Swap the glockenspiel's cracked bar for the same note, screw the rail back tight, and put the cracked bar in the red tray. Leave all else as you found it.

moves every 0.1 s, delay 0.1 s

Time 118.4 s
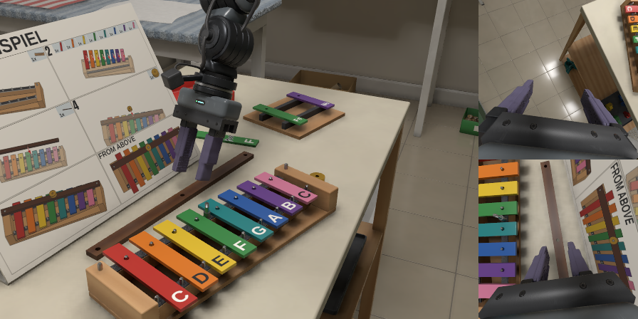C528 R486614445475591466419500558038e537511523 L592584362461591483451495587094e667484328

hold
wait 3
R500505500
R500510500
R500513499
R500512499
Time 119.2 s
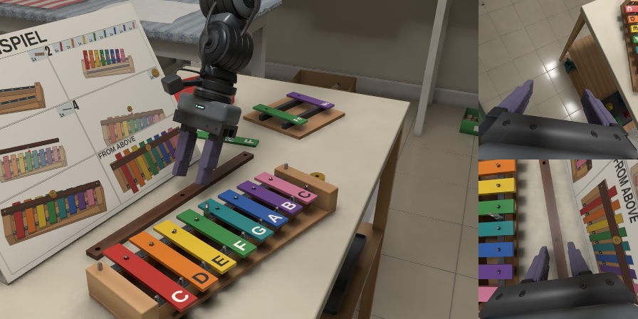C528 R486617445475591466419500558038e537512522 L592584362461591483451495587094e667484328

R500510500
R500508501
hold
R500501500
R500500500500501500462
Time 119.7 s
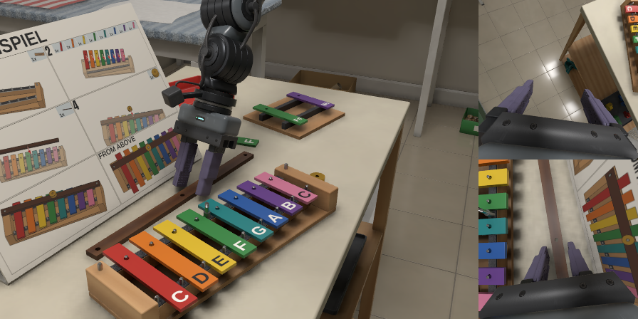C528 R486621445475591466419500558038e538514520 L592584362461591483451495587094e667484328

hold
hold
hold
hold
hold
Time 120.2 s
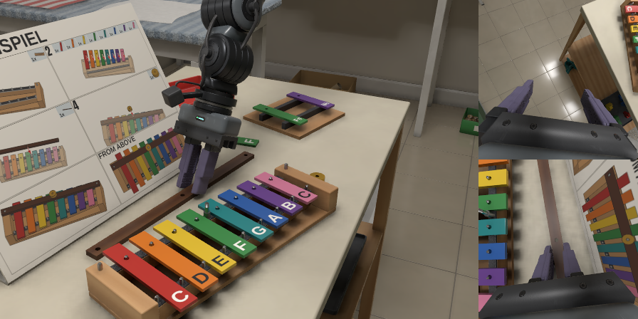C528 R486621445475591466419500559021e538514520 L592584362461591483451495587094e667484328

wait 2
R500498500
R500495500
R499490500
R500486498
R503481493
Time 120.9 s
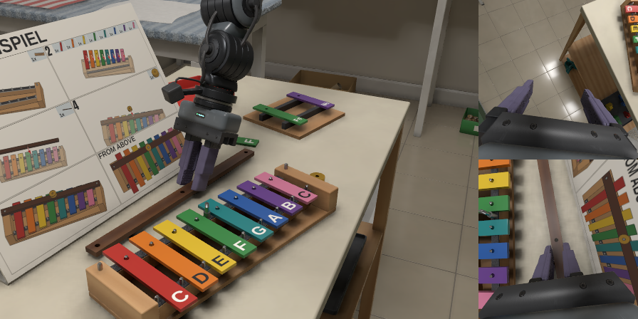C528 R486618445475591466419500559021e537512522 L592584362461591483451495587094e667484328

R506477486500502500500
R510477478500503500500
R514480471500504499500
R517484465500505499500
R517489462500505500500
